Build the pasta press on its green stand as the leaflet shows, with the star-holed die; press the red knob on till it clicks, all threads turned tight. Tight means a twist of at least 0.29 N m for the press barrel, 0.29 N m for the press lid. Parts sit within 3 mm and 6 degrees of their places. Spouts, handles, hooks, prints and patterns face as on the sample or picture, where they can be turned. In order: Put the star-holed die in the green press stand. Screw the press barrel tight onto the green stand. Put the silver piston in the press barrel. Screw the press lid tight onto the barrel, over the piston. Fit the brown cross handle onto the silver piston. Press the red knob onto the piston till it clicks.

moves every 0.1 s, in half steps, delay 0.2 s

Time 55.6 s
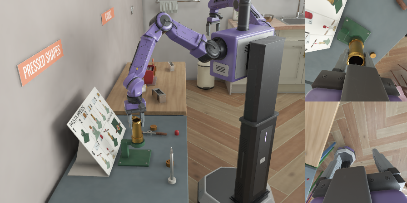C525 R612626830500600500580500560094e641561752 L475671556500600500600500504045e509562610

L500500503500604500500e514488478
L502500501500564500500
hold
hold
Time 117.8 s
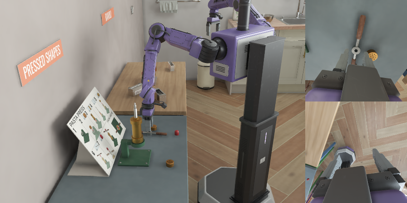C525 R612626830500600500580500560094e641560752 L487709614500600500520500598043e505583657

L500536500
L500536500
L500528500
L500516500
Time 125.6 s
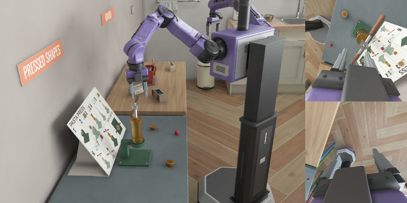C525 R612626830500600500580500560094e641560752 L483634564503600500404503472051e512557639

L579534585499454494500e535506588
L569558575499454494500e524516572
L561578565498452493500e511524556
L553594556498452493500e502530541
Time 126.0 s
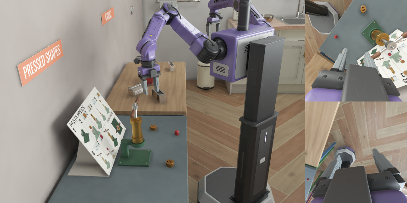C525 R612626830500600500580500560094e641560752 L497639580506600500416505446051e519558655

L548602553498454493500e495532531
L546606552496454495500e491532523
L546606549496454495500e487532518
L546604549496454495500e484530511
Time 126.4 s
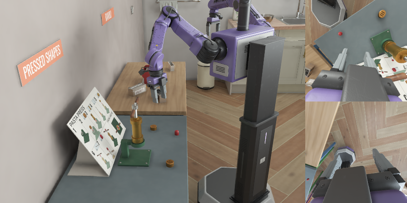C525 R612626830500600500580500560094e641560752 L505657590510600501435507424051e518563661

L546604549496454495500e482530504
L546604549495454496500e478530499
L546606549495454496500e475534494
L546604549494454495500e471536489
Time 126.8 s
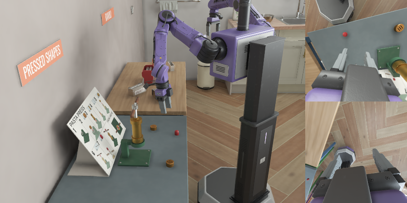C525 R612626830500600500580500560094e641560752 L515679599513599501463506407051e515569663

L543604549494454495500e467540483
L540598544494456495500e465544479
L534590538495456496500e465546474
L524570525495462496500e471540476
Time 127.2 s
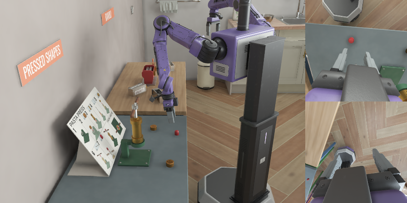C525 R612626830500600500580500560094e641560752 L522697608516599501491502400051e509576660

L515550513495470496500e478530479
L505526506497482498500e488516486
Le496508495
hold
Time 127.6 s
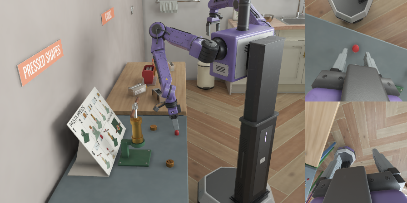C525 R612626830500600500580500560094e641560752 L525706610518598501508500400051e505582656

L500500500
hold
hold
L501510498
L503522500
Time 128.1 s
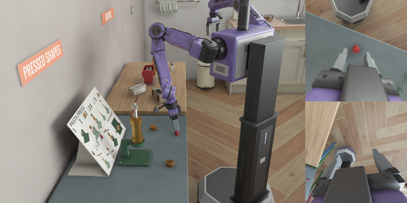C525 R612626830500600500580500560094e641560752 L525706611517598501509500400051e505583656

L506536499
L507542500
L507540500
L506532502
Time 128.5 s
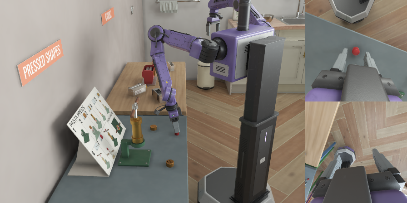C525 R612626830500600500580500560094e641560752 L526711610518598501509500400051e503587655

L503518500
hold
hold
L500500500502500501460
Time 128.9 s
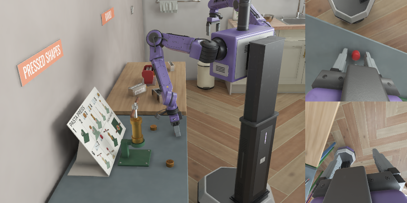C525 R612626830500600500580500560094e641560752 L526715610518598501509500400051e501591654

L500500500500500500460
L500500500500500500460
L500500500500500500490
L500496500500500500490
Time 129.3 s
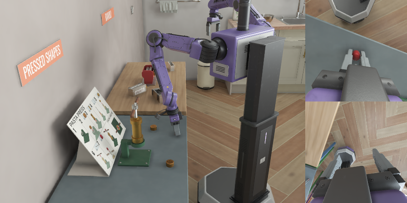C525 R612626830500600500580500560094e641560752 L526715610517598501509500400024e501591654

L500480500500504500490e509488514
L497460498500510500500
L491432488500518503500
L483412480500522503500e533432527
